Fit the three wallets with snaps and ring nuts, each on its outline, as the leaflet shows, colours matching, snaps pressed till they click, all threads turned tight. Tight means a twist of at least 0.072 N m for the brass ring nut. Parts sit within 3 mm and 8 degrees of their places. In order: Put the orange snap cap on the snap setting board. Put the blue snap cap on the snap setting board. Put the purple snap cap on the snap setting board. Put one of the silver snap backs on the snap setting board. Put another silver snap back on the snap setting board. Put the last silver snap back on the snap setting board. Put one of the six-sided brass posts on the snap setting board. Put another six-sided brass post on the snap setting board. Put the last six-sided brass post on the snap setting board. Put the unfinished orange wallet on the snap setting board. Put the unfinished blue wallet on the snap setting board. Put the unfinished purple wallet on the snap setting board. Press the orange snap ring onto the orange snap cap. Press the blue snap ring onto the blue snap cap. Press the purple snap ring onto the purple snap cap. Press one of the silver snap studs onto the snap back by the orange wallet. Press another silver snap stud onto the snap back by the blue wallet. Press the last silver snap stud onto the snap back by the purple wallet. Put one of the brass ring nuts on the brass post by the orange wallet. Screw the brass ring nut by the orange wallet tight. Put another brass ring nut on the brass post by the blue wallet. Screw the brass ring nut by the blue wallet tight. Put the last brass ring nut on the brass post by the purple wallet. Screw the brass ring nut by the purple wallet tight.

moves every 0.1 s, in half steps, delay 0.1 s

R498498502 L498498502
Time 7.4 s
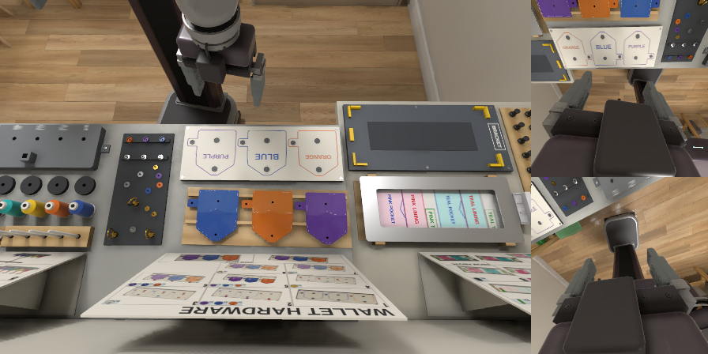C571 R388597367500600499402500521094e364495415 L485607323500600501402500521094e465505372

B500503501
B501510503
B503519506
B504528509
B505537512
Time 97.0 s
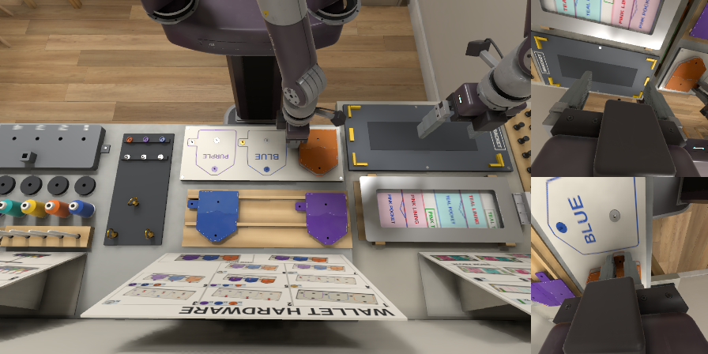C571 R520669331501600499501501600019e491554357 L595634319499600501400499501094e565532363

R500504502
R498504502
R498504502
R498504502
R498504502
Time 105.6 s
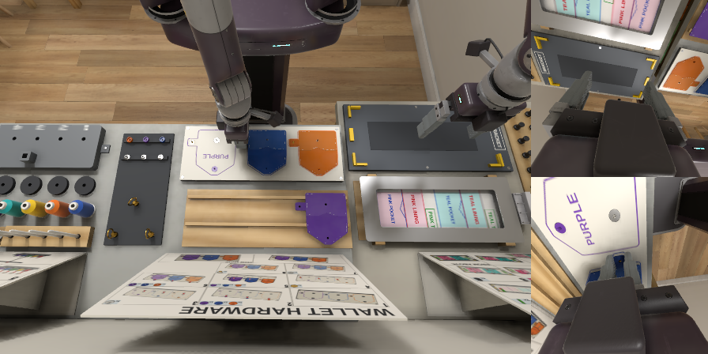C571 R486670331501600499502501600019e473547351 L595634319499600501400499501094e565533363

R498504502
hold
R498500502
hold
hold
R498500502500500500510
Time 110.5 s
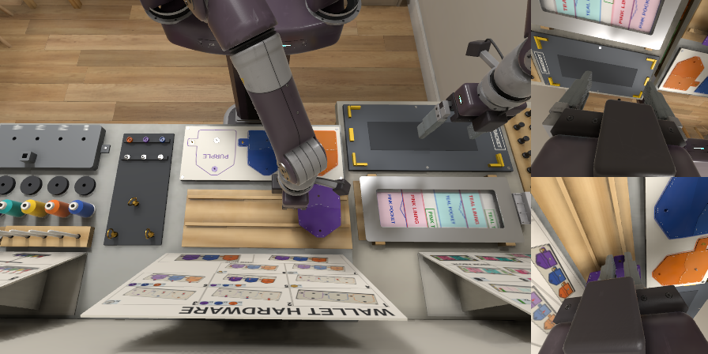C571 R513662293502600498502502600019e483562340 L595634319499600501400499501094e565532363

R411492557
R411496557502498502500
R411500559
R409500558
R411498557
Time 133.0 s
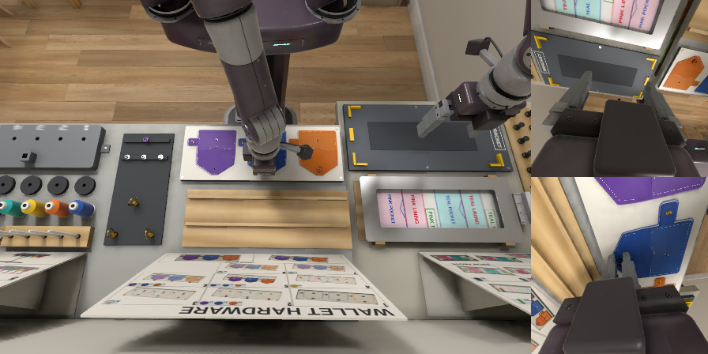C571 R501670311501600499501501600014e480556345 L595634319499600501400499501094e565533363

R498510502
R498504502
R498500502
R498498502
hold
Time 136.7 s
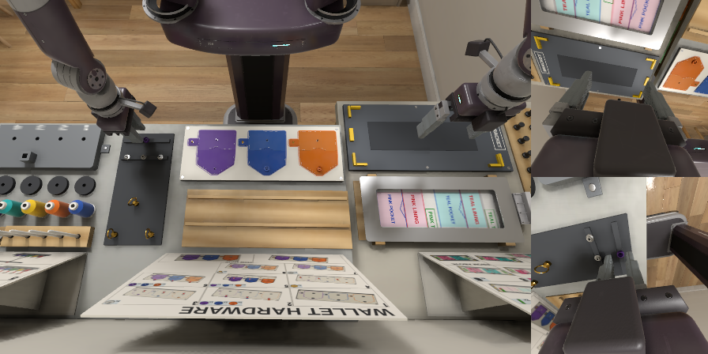C571 R420663333500600499501501600025e428541356 L595634319500600501400499501094e565533363

hold
hold
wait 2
R500510502
R500520502500498498500
R500526502
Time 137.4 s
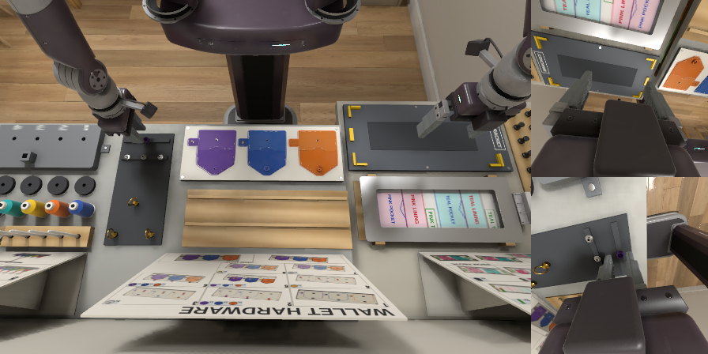C571 R420665332500600499500501600025e428542354 L595634319499600501400499501094e565533363

R500526502500500500500
R500522504
R500514502
R500508502
R500504502
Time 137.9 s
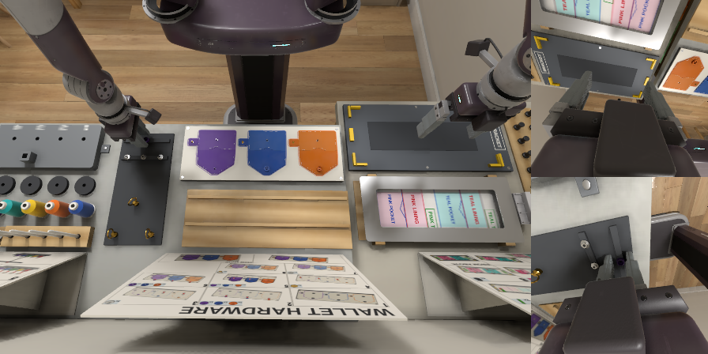C571 R420671332500600499500501600025e426547351 L595634319500600501400500501094e565533363

hold
hold
R500498502500500500475
hold
hold
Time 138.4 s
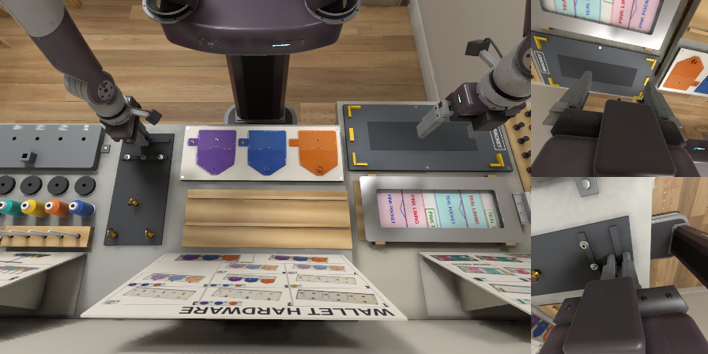C571 R420671332500600499500501600014e426547350 L595634319500600501400500501094e565533363

R500500502
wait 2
R500484502
R506468499
R531458489
R560458475
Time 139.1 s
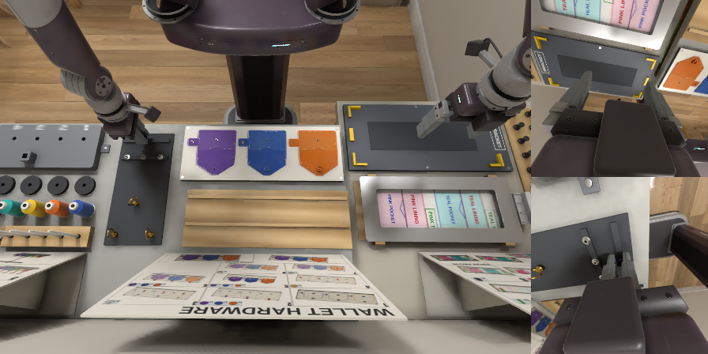C571 R422665331500600499500501600014e430542353 L595634319500600501400500501094e565533363

R583472467
R594488460
R598496458
R598498458
R598498460
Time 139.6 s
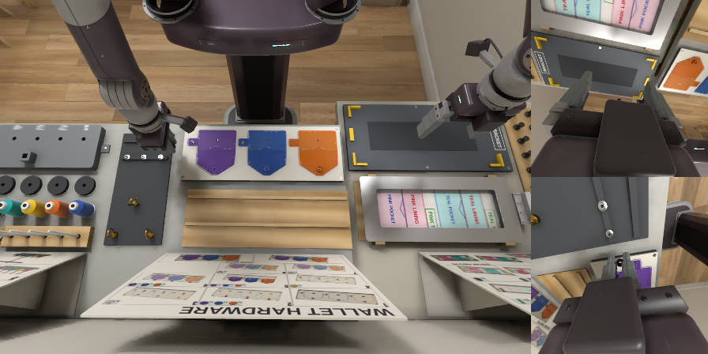C571 R449662320499600500500500600014e447541350 L595634319500600501400500501094e565533363

R598500460
R587508463
R573518470
R544526484
R515526493
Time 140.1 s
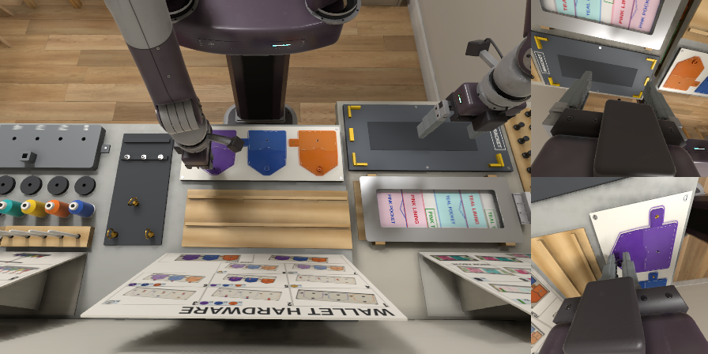C571 R468665312500600500500500600014e459547345 L595634319500600501400499501094e565533363

R500516500
hold
R500500502
hold
hold
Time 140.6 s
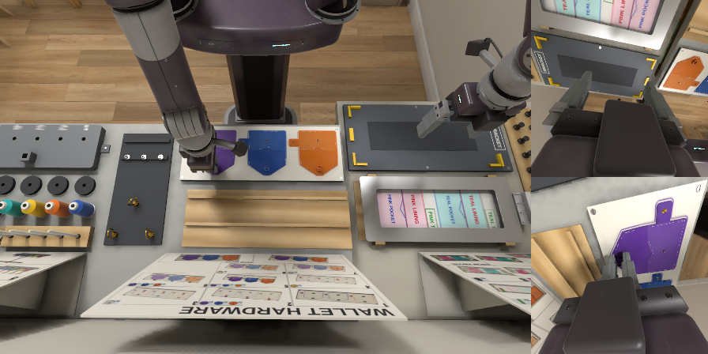C571 R468667312501600499500501600014e459549344 L595634319499600501400499501094e565533363

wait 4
R498498502
hold
R496500502
R494504501
R494506501
R496506502
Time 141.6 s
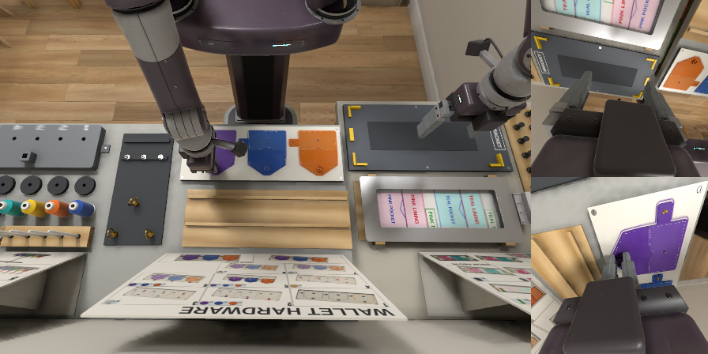C571 R467668312501600499500501600014e459549343 L595634319499600501400499501094e565533363

R498506502
R498506502
R498504502
R498502502
hold
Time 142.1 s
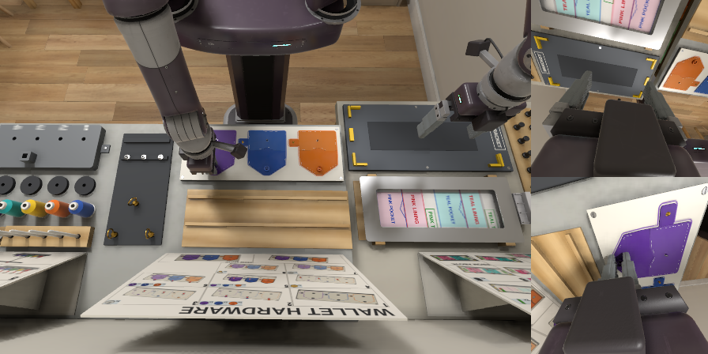C571 R467670312501600499500501600014e459550342 L595634319499600501400499501094e565533363

hold
hold
R500504502
R500508502
R498512504
R498516504
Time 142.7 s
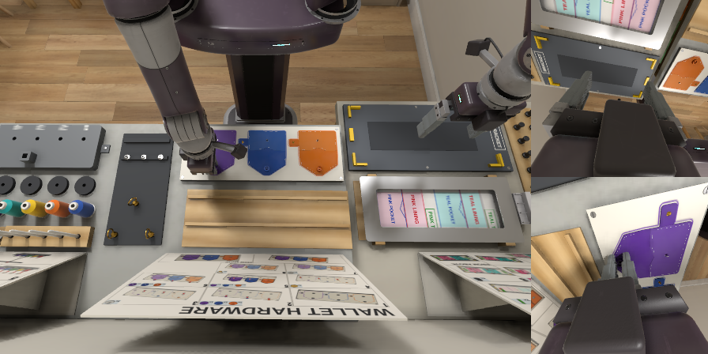C571 R467670312501600499500501600014e459551342 L595634319499600501400499501094e565533363

hold
hold
R498510504
R498506504
R498502504
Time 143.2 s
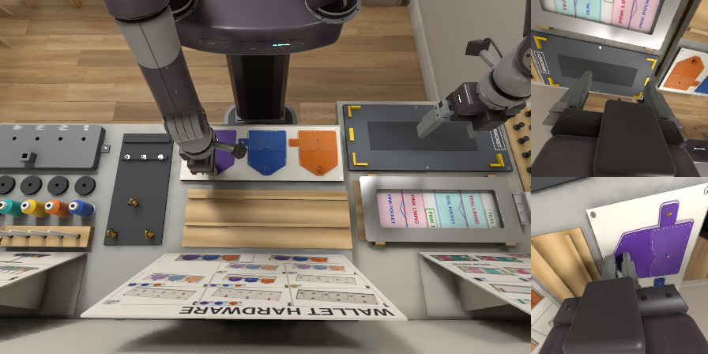C571 R467670312501600499500501600014e459551342 L595635319499600501400499501094e565533363

R498500504
hold
hold
hold
R498498502500500500510
R498498502502500500508
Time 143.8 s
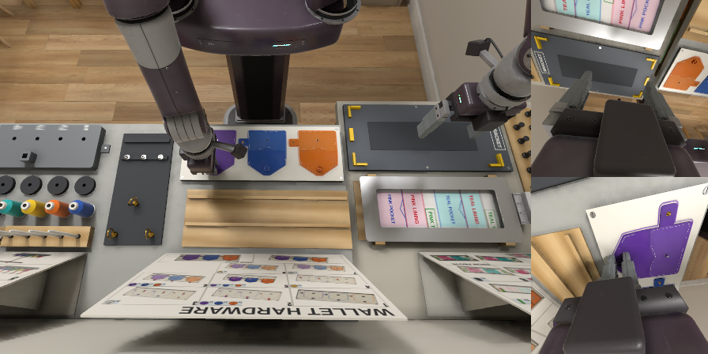C571 R467670312501600499500501600023e459551342 L595634319499600501400499501094e565533363

hold
hold
R500494502
R500484502498500500500
R490472503498492500500
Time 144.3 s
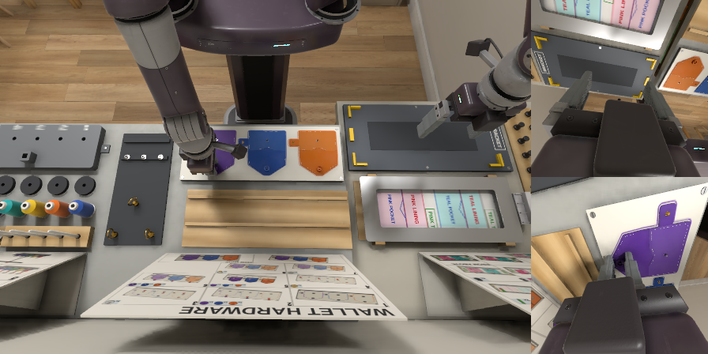C571 R467669312501600499500501600022e459550343 L595634319499600501400499501094e565533363

R475462506500476500500
R455462508500450500490
R435472514500424500500
R422484515500408500500
R418494517500404500500
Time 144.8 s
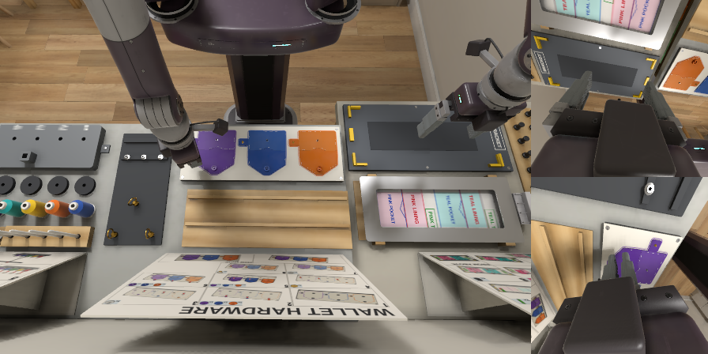C571 R454661314501600499449501586012e450543348 L595634319499600501400499501094e565533363

R418498519502404500500
R418498517500402502500
R426500516500416502500
R439502515500438502500
R457506510500462502500
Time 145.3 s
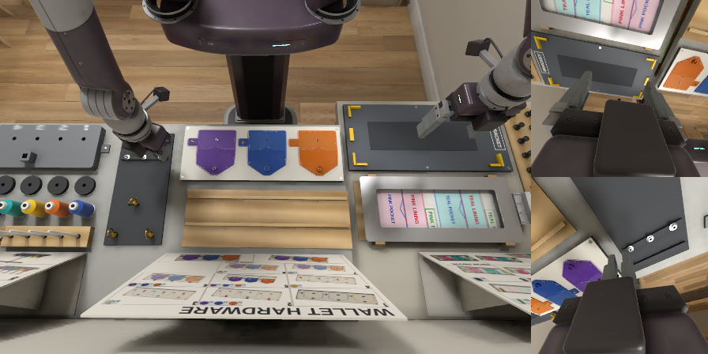C571 R433661318501600499402501521012e438542350 L595634319499600501400499501094e565533363

R480512504
R496512502
R500506502
hold
hold
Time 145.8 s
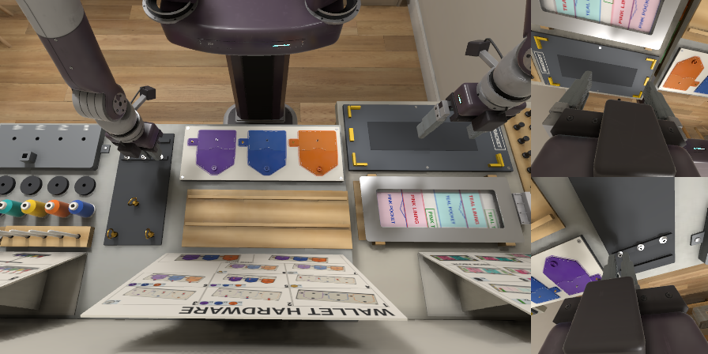C571 R432663318500600500402500518012e437543349 L595634319499600501400499501094e565533363

R500508502
R500518502
R500524500
R498526500
R498522502
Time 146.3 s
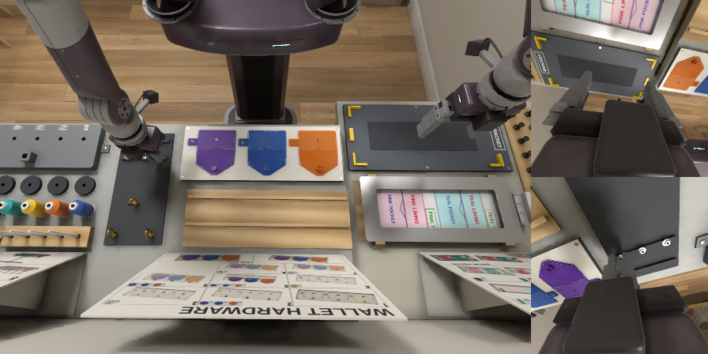C571 R432668318500600500402500518012e436547346 L595634319499600501400499501094e565533363

R500514504
R500508502
R500504502
hold
hold
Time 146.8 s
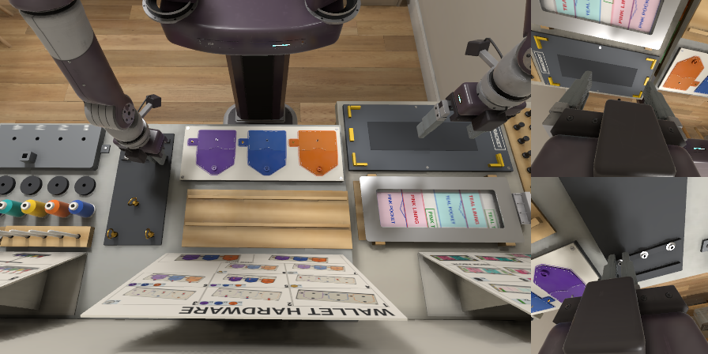C571 R432671318500600500402500518012e436549344 L595634319499600501400499501094e565533363

R500500500500500500488
hold
hold
R498498502
hold
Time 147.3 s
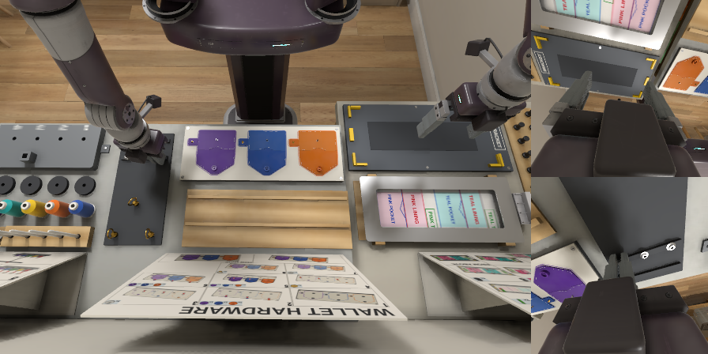C571 R432671318500600500402500518007e436549344 L595634319499600501400499501094e565533363

hold
hold
R502482502
R508464503
R540454507
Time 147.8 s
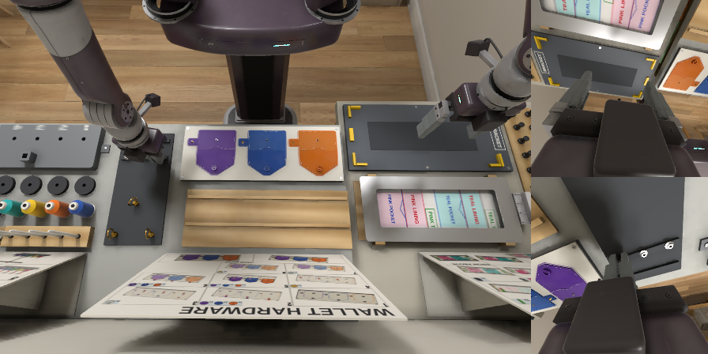C571 R432667318500600499402500518007e437546347 L595634319500600501400500501094e565533363

R573456512
R597470514
R607486513
R611496514
R611500514
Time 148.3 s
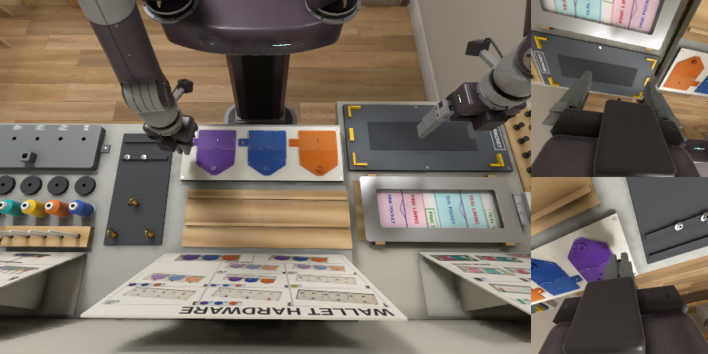C571 R458660321499600500402499518007e453541352 L595634319500600501400500501094e565533363

R613500516
R613500516
R611500516
R611498514
R611500516
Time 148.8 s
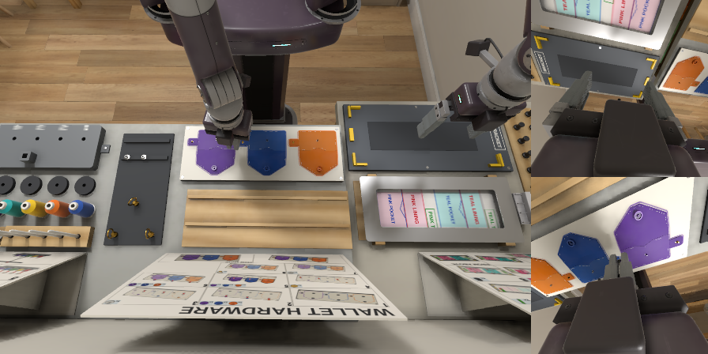C571 R491660325499600500402500518007e471543355 L595634319500600501400500501094e565533363

R611500516
R611500516
R611498514
R611500516
R609502515
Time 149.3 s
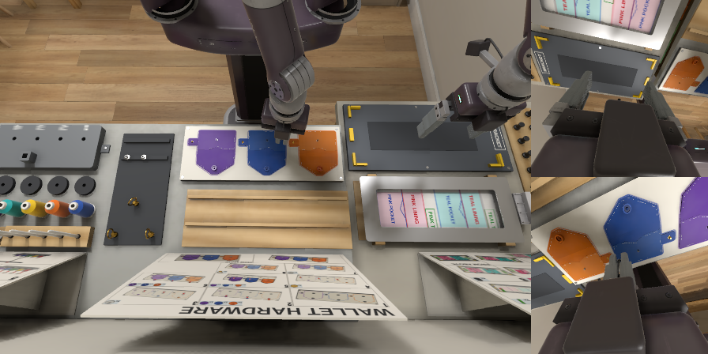C571 R518661329500600500402500518007e488548359 L595634319500600501400500501094e565533363

R601510515498498498500
R585520511
R552528506
R520530504
R502520502
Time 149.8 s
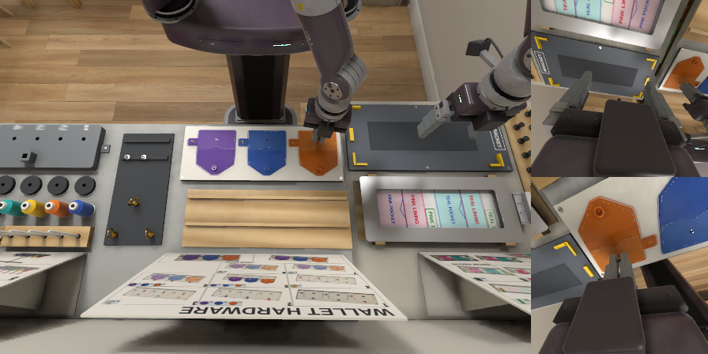C571 R536666331500600499402500518007e498558360 L595634319499600501400499501094e565533363

hold
hold
R500498502
hold
hold
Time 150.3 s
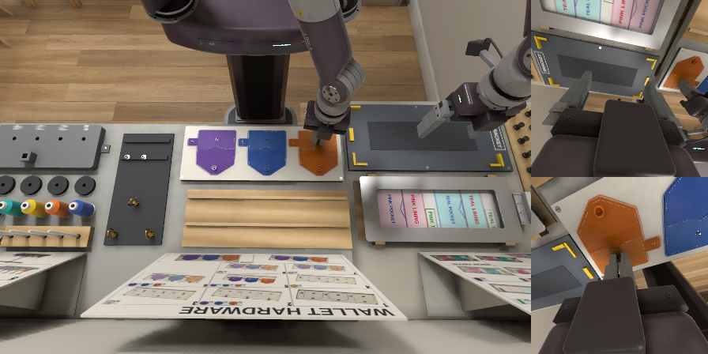C571 R537667331501600499402501517007e499558359 L595634319499600501400499501094e565533363

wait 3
R498500500500502500500
R496502498
R496504498
R498506500500500498500
R498506502
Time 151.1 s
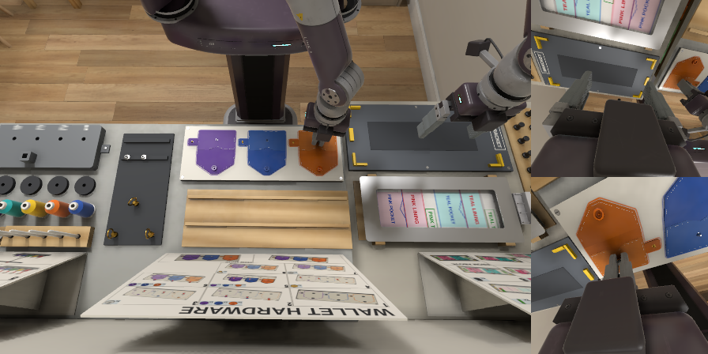C571 R536668330501600500402501518007e499559359 L595634319499600501400499501094e565533363

R498504502
R498502502
hold
hold
R498502502
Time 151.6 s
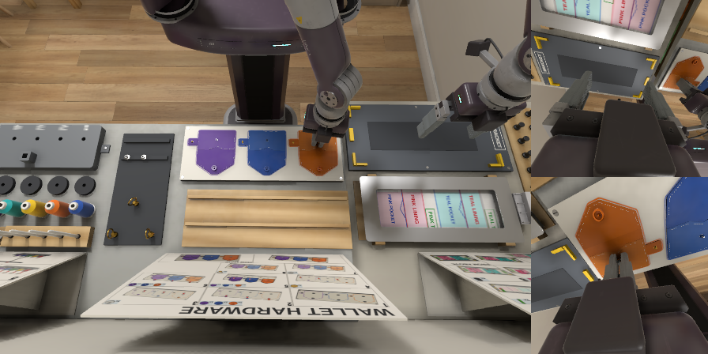C571 R536669330501600500402501518007e499560358 L595634319499600501400499501094e565533363

R498506502
R498510502
R498516502
hold
hold
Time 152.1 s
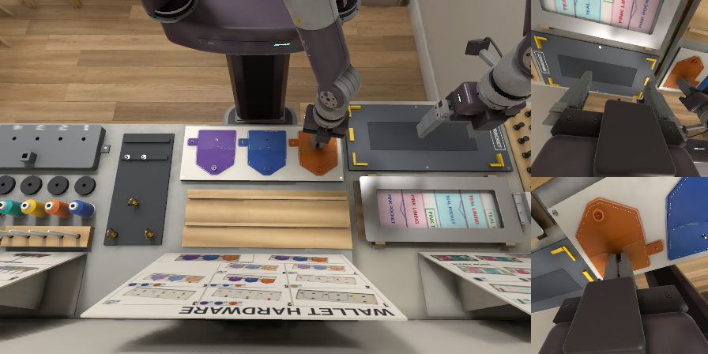C571 R536670330501600500402501518007e499561358 L595634319500600501400500501094e565533363

R498508502
R498504502
R498500502
R498498502
hold
hold
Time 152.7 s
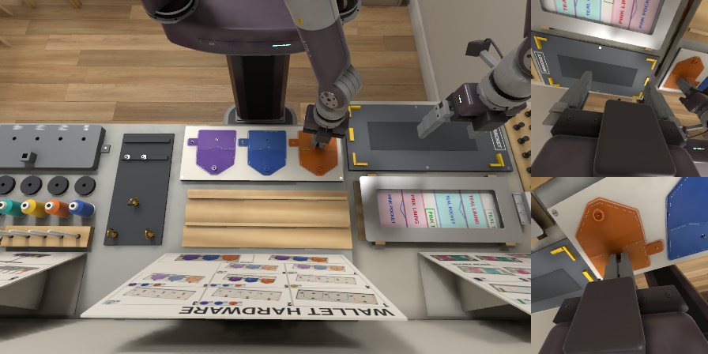C571 R536670330501600500402501518007e499560358 L595634319499600501400499501094e565533363

R498498502500500500510
R498498502500500500508
hold
hold
R496488502
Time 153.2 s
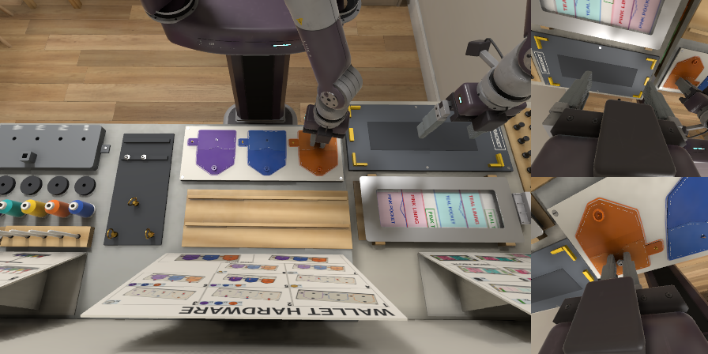C571 R536670330501600500402501518015e499560358 L595634319499600501400499501094e565533363

R496474502
R476462500
R442458497
R414466493500500500497
R396482491
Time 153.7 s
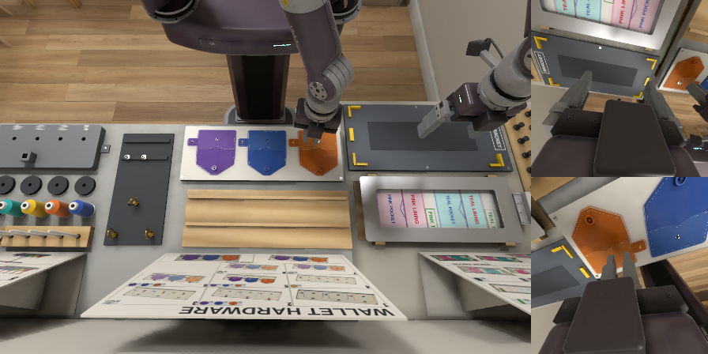C571 R526661329502600500402502518012e491551359 L595634319499600501400499501094e565533363

R388494492
R390498493
R390498493
R388498492
R388500490
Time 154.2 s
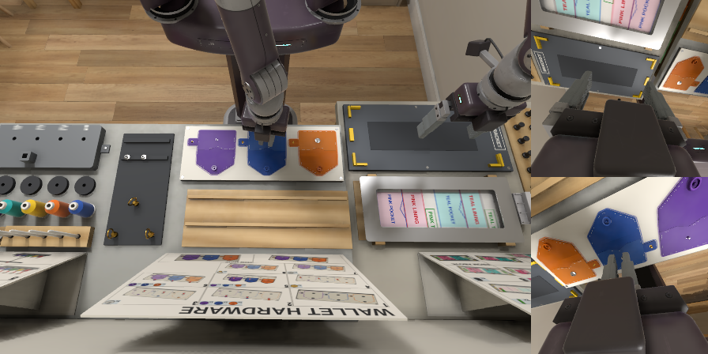C571 R496661326502600500402502518012e475544356 L595634319499600501400499501094e565533363

R388500490
R388500492e441486481 Le500502500
R388500492
R388500492
R388498490
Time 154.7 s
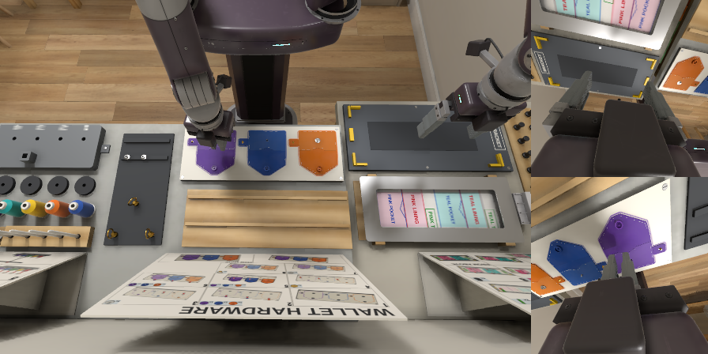C571 R467661323502600500402502518012e458541352 L595634319499600501400499501094e565533363

R386498492
R388500492
R388500492
R388500490
R392500491
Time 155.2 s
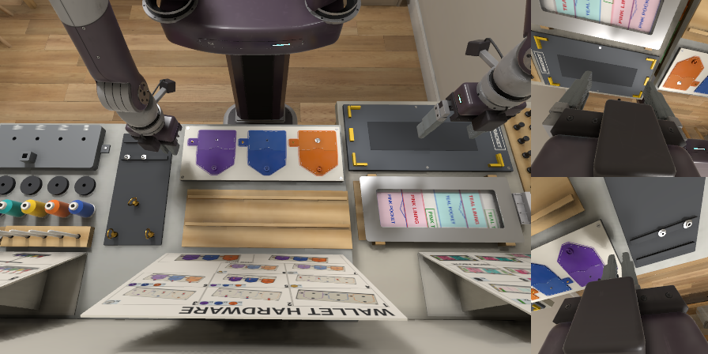C571 R437661320502600500402502518012e440541350 L595634319499600501400499501094e565533363

R400500491
R422504495
R456512498
R482512500
R494506499
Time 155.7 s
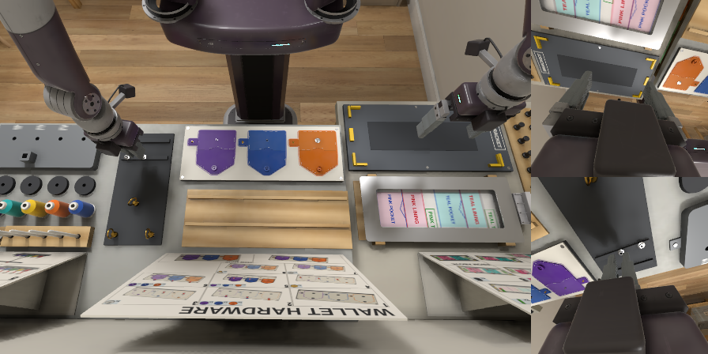C571 R421663319501600500402501518012e430544349 L595634319500600501400500501094e565533363

hold
hold
R500508502
R500516500500500502500
R500522500
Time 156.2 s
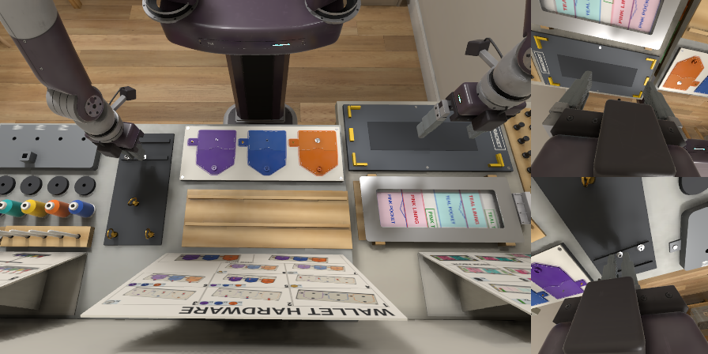C571 R421665319500600500402500518012e430545348 L595634319500600501400500501094e565533363

R500526500
R500522500
R500514502
R500508502
R500504502
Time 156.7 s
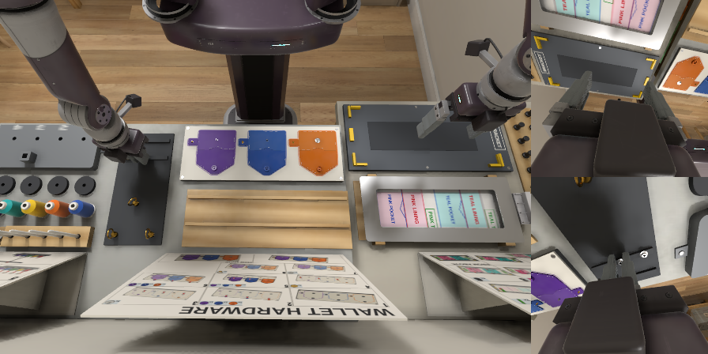C571 R421670318499600500402499518012e429549345 L595634319500600501400500501094e565533363

hold
hold
R498500502500500500488
hold
R500498502
hold
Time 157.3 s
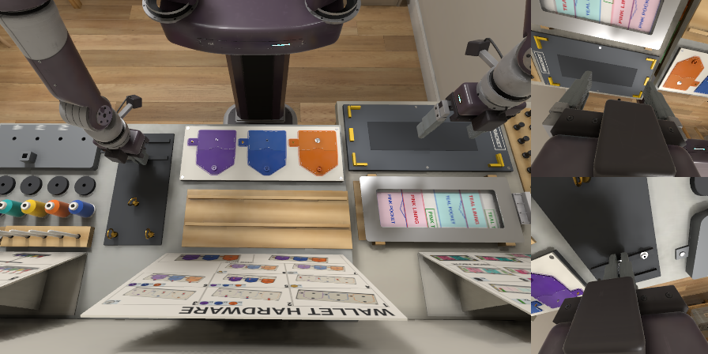C571 R421671318499600500402499518007e429549345 L595634319500600501400499501094e565533363

hold
hold
R500484502
R506468503
R530458507
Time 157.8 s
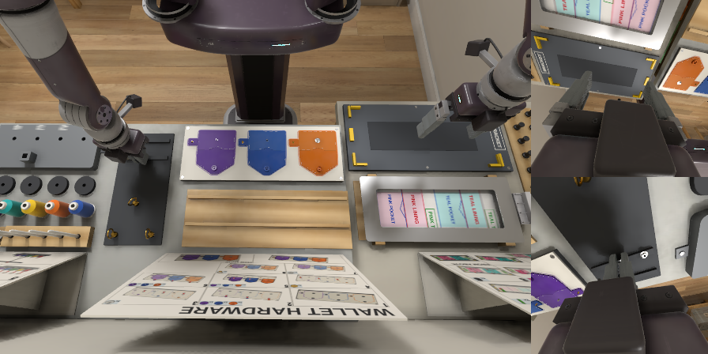C571 R421668318499600499402499518007e430547347 L595634319500600501400500501094e565533363

R559456511
R583466515
R597482516
R601494517
R601500519
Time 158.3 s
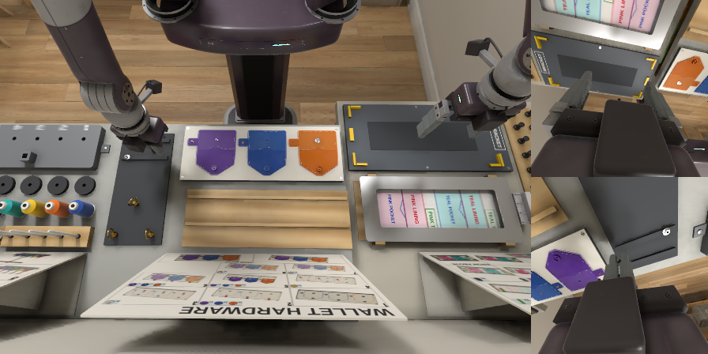C571 R440660321498600499402499518007e444540351 L595634319500600501400500501094e565533363

R601500519
R601500517
R603500517
R603500519
R603500519
